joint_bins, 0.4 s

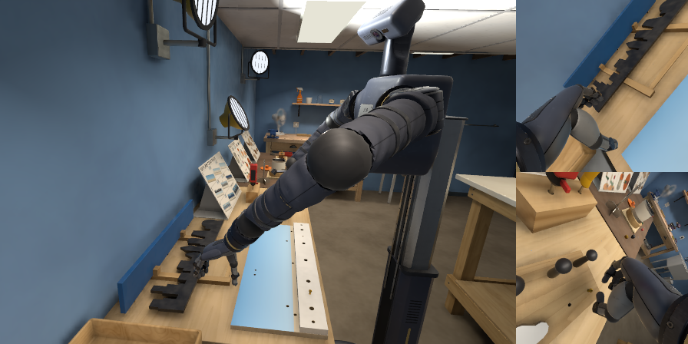R joints 10 78 -59 87 34 -57 111, 302 -613 69, -18 3 -98, 25 -97 -7, 9, tips 17 29 107, 18 64 108, 6 43 74, -10 40 66, -21 39 60. L joints 76 51 -122 97 21 -27 78, 522 239 124, 0 0 -100, -94 34 0, 84, tips 15 3 124, 21 -96 125, 4 -96 125, -13 -97 122, -28 -97 106. Torso joints 929. Base. Camera 375 884 614, 7 -96 -27, -100 -8 4

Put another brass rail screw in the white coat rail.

131 119 123 117 124 132 129 26 128 128 128 128 128 128 128 128 128 128 128 128 128 128 128 128 128 128 128 128 128 128 222 128 128 128 128 128 128 128 128 128 128 128 128 128 128 128 128 128 128 128
